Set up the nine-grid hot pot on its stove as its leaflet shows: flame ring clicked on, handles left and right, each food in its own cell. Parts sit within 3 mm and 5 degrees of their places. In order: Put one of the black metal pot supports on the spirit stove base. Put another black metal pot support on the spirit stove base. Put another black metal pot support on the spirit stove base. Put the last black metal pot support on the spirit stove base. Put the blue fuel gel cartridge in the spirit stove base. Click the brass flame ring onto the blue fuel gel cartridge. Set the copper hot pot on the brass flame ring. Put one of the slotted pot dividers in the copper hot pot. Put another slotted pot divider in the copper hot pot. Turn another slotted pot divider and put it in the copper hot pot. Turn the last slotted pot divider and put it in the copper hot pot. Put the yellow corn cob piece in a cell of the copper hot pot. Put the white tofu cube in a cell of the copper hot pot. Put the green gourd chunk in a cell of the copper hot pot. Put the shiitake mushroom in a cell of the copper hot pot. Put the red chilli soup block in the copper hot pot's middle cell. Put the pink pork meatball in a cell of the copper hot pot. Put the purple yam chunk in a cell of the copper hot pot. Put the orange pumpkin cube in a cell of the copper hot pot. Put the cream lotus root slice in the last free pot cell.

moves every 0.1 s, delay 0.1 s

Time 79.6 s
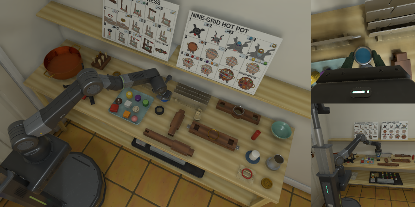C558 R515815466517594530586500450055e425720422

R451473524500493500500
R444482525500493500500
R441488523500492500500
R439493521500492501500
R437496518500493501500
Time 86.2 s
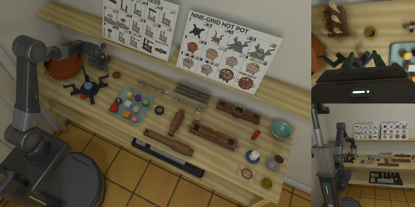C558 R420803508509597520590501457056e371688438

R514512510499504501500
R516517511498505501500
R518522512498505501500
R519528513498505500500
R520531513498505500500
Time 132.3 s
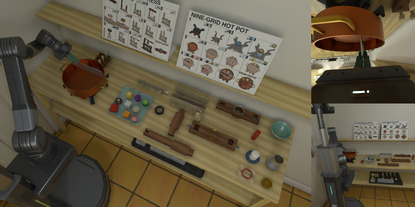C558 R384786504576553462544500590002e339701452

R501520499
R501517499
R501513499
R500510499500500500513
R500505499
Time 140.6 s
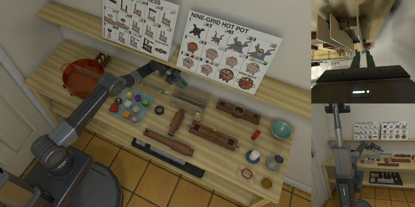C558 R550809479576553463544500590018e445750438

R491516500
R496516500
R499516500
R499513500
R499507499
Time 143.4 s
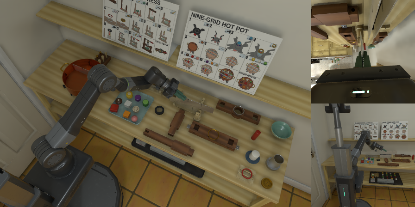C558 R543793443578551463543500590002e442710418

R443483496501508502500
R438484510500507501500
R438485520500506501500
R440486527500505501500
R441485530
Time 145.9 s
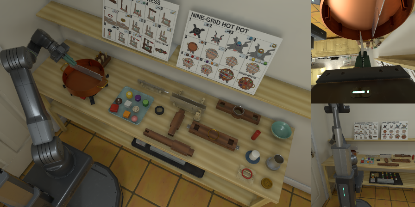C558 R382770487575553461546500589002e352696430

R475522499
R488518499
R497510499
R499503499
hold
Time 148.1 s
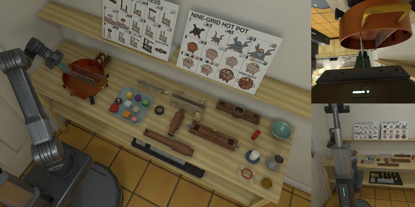C558 R375784486577552463544500590002e346703434

R501521499
R500517499
R500513499
R500510499500500501513
R501505499
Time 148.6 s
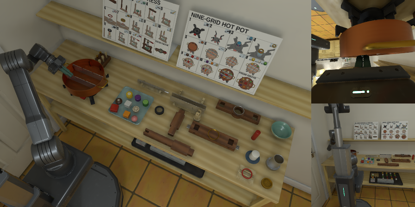C558 R375794486576553463544500590002e345707437

R501501499
hold
hold
hold
hold
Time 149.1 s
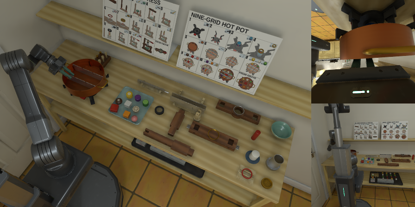C558 R375795486576553463544500590015e345707437

hold
R500498498
R500489498
R501478499500500499503
R504471498
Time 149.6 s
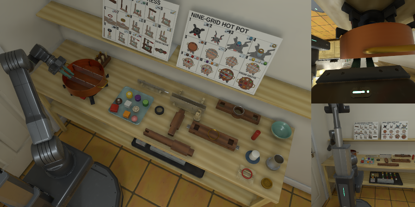C558 R375792486576553463544501590015e346705436

R510469497
R527472494
R545478490
R558490487
R563500486
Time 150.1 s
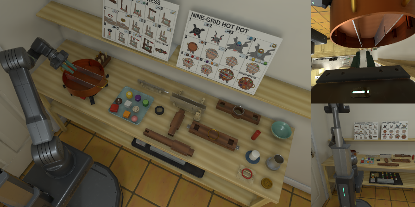C558 R390779483576553463544500590018e357695430

R565507486
R565510486
R565511486
R565511486
R565511486
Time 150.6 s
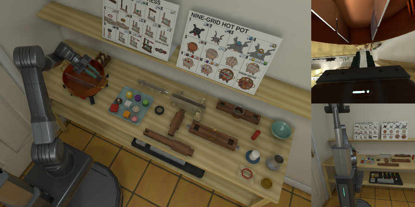C558 R425783477576553462544501590018e375693430

R565511486
R565511486
R565511486
R565511486
R565512487
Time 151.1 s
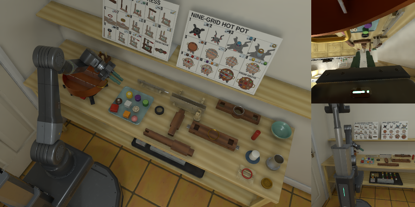C558 R460790470576553462544501590018e395695431

R565512487
R565511487
R565511486
R565511487
R565512487
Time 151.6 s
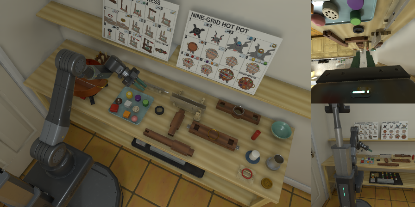C558 R495796463576553462544501590018e417703430

R565512487
R565511487
R565511488
R564511488
R563511487
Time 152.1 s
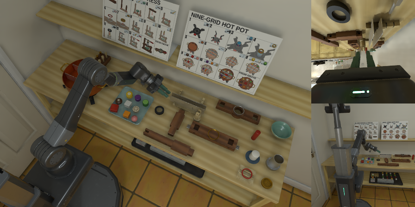C558 R530802456576553462544501590018e438716427

R559510488
R551509490
R538506493
R526504496
R513501498
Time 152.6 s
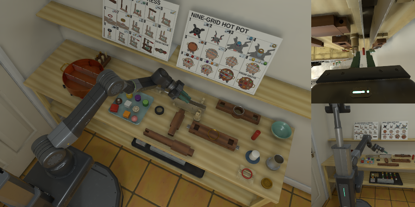C558 R557807450576553462544501590018e452731424

hold
hold
hold
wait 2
R498499501
R497499501
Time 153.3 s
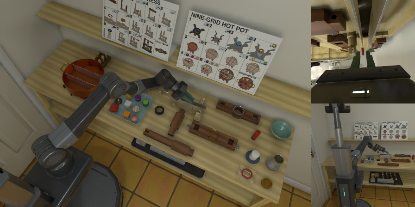C558 R559808450576553463544500590018e452732424

hold
hold
hold
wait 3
R495506501
R491513502
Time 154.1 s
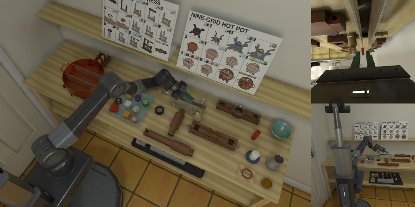C558 R558809451576553463544500590018e452732424

R493516502
R497515500
R499515499
R499513499
R499507500
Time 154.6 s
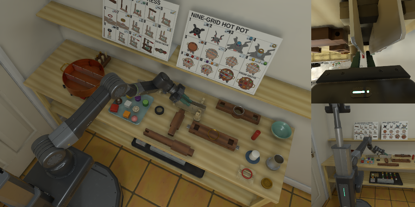C558 R557818451576553463544500590018e453737426

hold
hold
R498500500500500500482
hold
hold
R499499499
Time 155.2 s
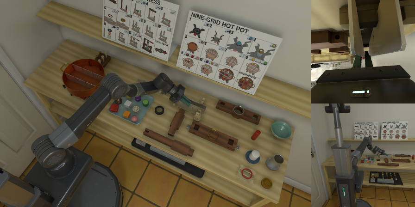C558 R557818451576553463544500590002e453737426

hold
hold
R499495499
R499491499
R499487500
R499486500
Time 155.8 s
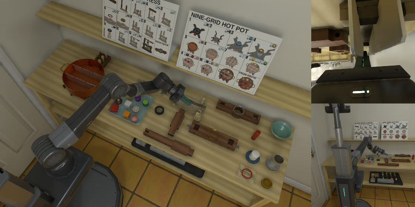C558 R557816451576553463544500590002e453735425

R498485500
R496483500500499500500
R491479502500498500500
R484475504500497500500
R470472507500495500500
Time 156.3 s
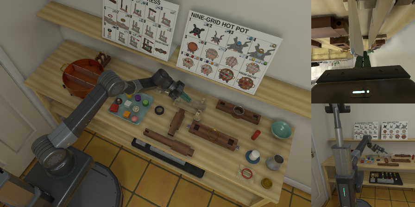C558 R553806452577553465541500591002e449726424

R458472510500494500500
R447474514500492500500
R442479515500491500500
R439483516500489500500
R439485517500487500500
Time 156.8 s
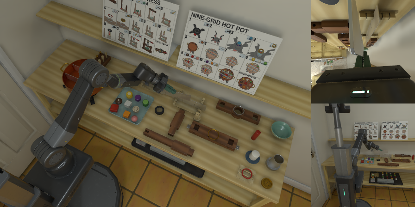C558 R526794460582553478526500597002e432704422

R439486517500484500500
R438486518500482501500
R438487518500480501500
R438487519500478501500
R437487519500477501500
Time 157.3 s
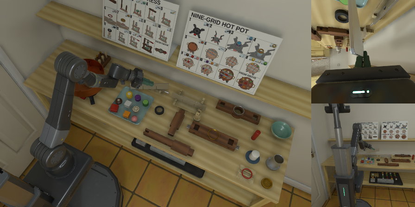C558 R493787469585553507492500600002e413687414

R437486520501476500500
R437486520501475500500
R436487519500475501500
R435486519500475501500
R435486519500476500500
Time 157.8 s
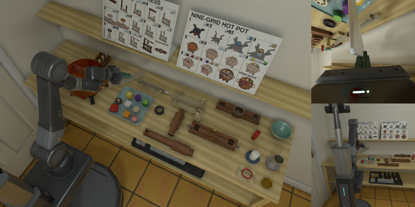C558 R459779480573553543449500586002e400676402

R436486519500478500500
R435486518500479501500
R435486518500481501500
R435486517500483500500
R435487517500485500500
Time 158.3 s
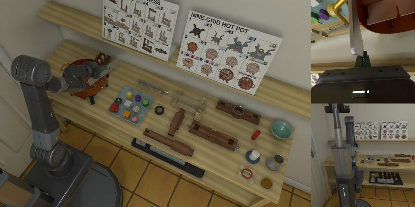C558 R424772489553553566422500563002e388670393

R436488517500487500500
R436491517501489500500
R438497516501491501500
R449508512500493500500
R462517509500494500500
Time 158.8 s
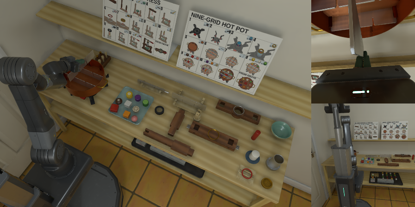C558 R391771497540553574412500547002e377670395

R478519505
R491517502500498501500
R498510500
R501503499
hold
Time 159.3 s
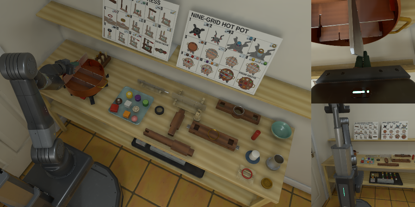C558 R385778498537554576410500544002e376673402

hold
hold
hold
R501499499
R502499498
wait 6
R500500498500500499500
R500502497
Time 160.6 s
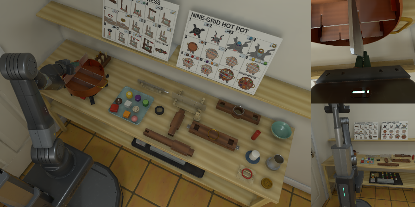C558 R386778498537554576410500544002e376673401

R500508498
R501514499
R501517499
R501517499
R500517499
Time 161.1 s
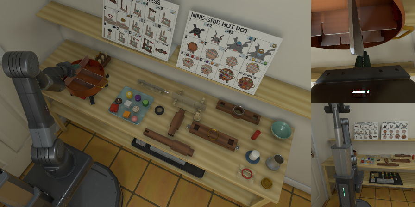C558 R386785498537553576410501544002e376676408

R500517499
R500516499
R501514499
R500512499
R500510499501500500513
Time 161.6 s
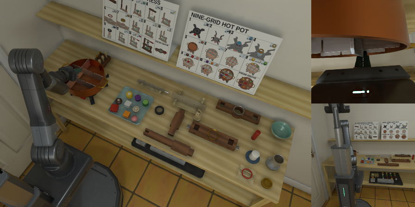C558 R386793498537553576410501544002e377681415

R500505499
hold
R500500498500500500500
hold
hold
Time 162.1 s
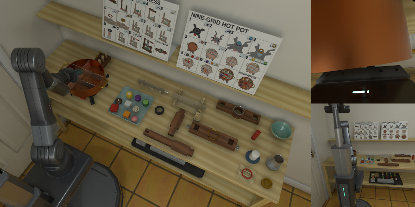C558 R386795498537553576410500544015e377681417

hold
hold
R500489499
R501479499500500500503
R502471498
R507471497501501500500
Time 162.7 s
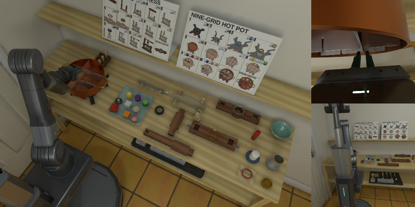C558 R386788498537554576410500544015e377677410

R523473494501504500500
R541477491500506500500
R555487489500507500500
R563498487500509500500
R565507486500511500500
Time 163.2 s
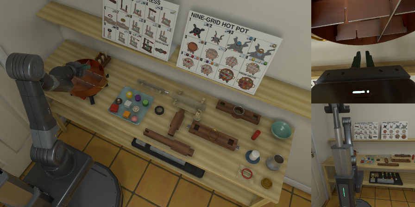C558 R409780493545553571416500553018e386673400

R565510485500513499500
R565511485500515499500
R565511485500518500500
R565511484500520500500
R565511483500521499500
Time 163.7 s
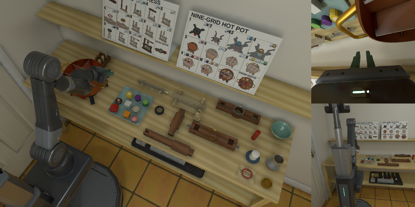C558 R444785486564553555434500576018e399677405

R565511482500523499500
R564511482500525500500
R563511482500526500500
R563512482500526499500
R563512482500526499500
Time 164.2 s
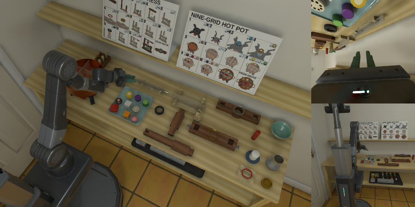C558 R480792477582553523473500596018e411687415

R562511482500525499500
R561511482500524500500
R561511482500523500500
R560511483500520499500
R559511484500518499500
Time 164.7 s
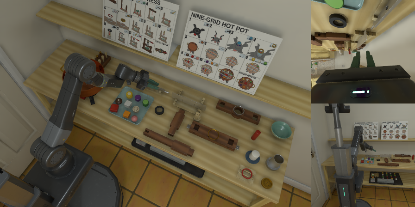C558 R514798468584553487515500599018e426702424

R560511485500516500500
R560511485500513500500
R560511486500511499500
R559511486500509499500
R553510488500507500500
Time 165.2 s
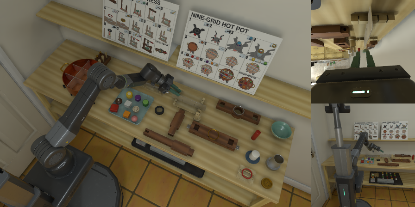C558 R550805459578553466540500592018e445724427

R544508491500505500500
R531505494500504499500
R520504496
R509501499
R501500500500500500500
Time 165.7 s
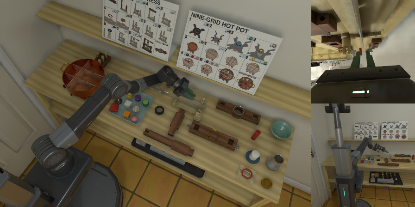C558 R563808456576553463544500590018e453739427

hold
hold
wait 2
R498498500
R498498501
hold
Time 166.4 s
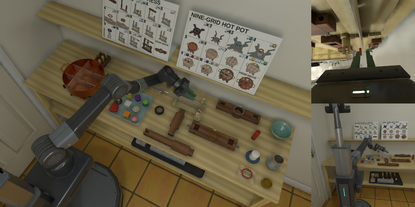C558 R563808457576553463544500590018e453739427

hold
hold
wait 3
R494505501
R490512502
R491516502
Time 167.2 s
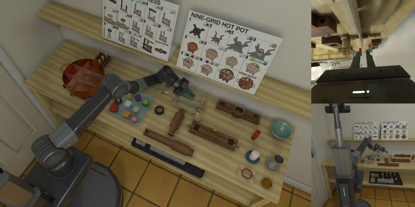C558 R561810457576553463544500590018e453740428

R496516501
R498516500
R499513499
R499507499
hold
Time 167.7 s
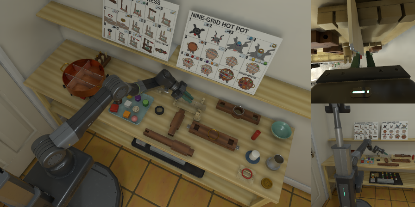C558 R560818458576553463544500590018e453744429

hold
R499499500500500500482
hold
hold
hold
hold
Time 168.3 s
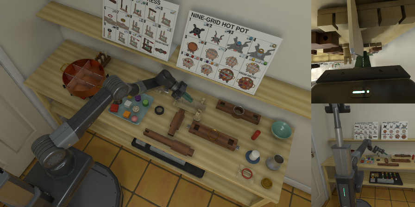C558 R560818458576554463544500590002e453744429

hold
R499489500
R498479500
R492471500500498499500
R484469501500496499500
R469474506500493500500
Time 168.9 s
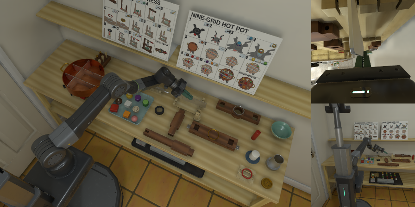C558 R557808458577553465542499591002e450734427

R455481512500489501500
R446486519500485500500
R443487524500483500500
R442486527500481500500
R443483529500480501500
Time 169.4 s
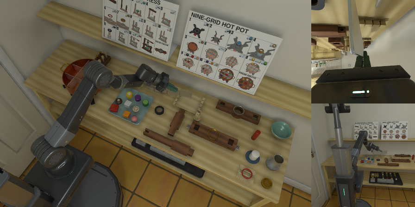C558 R530800469584552488515500599002e435710424

R444482530500480501500
R444481530500480500500
R443480529500480500500
R442479527500481500500
R441479525500481500500
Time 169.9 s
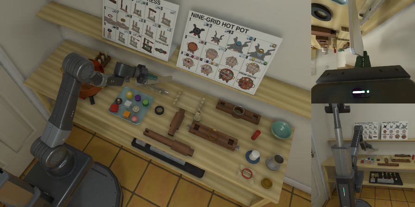C558 R499790484583553518478500598002e418693419

R440480522500481500500
R439481519500481501500
R438481517500481501500
R437481514501481500500
R436483511501482500500
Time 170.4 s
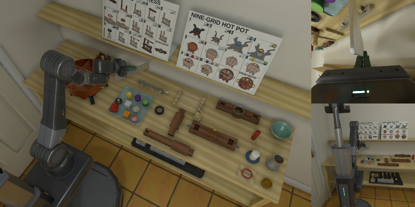C558 R466780494572553546446500584002e404681410

R436484507500482500500
R436485504500483500500
R435487500500483500500
R434490497500483500500
R434493494500483501500
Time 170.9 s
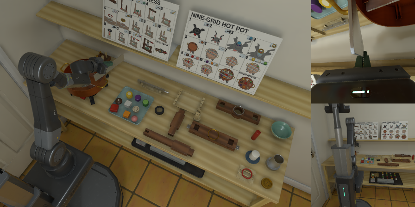C558 R431773495554553565423501564002e391673398

R437496491500484501500
R446502489500486500500
R457509490500489500500
R472513493500493501500
R486513496500496501500
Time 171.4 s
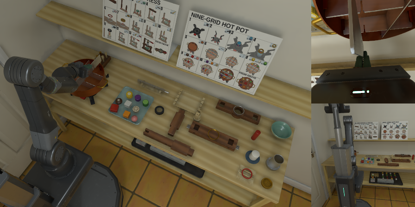C558 R405776489538553575411500545002e385670393

R495508499
hold
hold
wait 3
R502500499
hold
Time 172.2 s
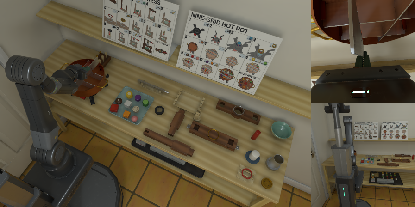C558 R404778489537553576410500544002e386670394

hold
hold
R500499499
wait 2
R500500499499500500500
R500502498
R500507498
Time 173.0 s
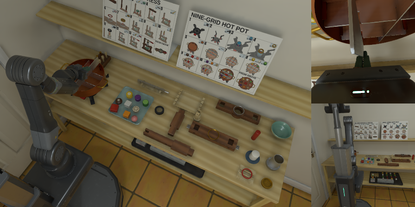C558 R404779489537554576410500544002e386670394

R500514499
R500517500
R500517499
R500517499
R500517499
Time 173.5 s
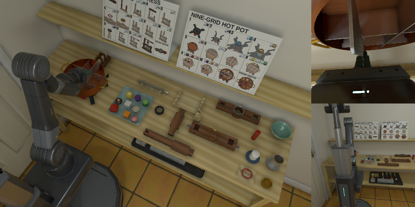C558 R404787489537554576410500544002e388674403

R501516499
R500514499
R500512499
R500509499500500499513
R500505499
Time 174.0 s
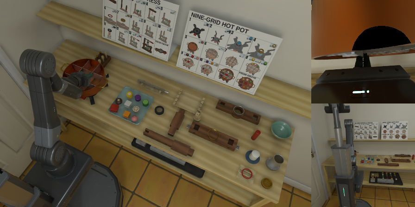C558 R404795489537554575410501544002e390678410

hold
R500500499
hold
hold
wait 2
R500489499
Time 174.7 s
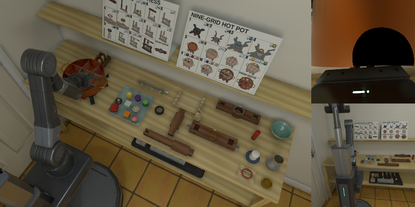C558 R404795489537554575410501544015e390679411

R500479499
R500473498500501501500
R502472498500503502540
R508468498500506504540
R516467497499510506540
